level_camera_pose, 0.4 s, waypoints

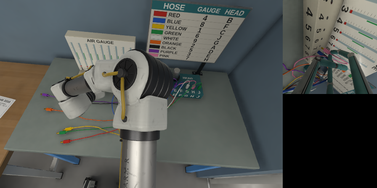R -102 595 483, 41 39 83, 18 -92 34, 35, tips 0 53 154, 8 4 201, -8 5 201. Base. Camera 692, 5 84 54, 100 -6 0
R475649371541539583518408534035t500500500i500500500m500500500 B500500500

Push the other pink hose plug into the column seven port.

R474650370540536584520407531020i490500497m509499497 B500501500
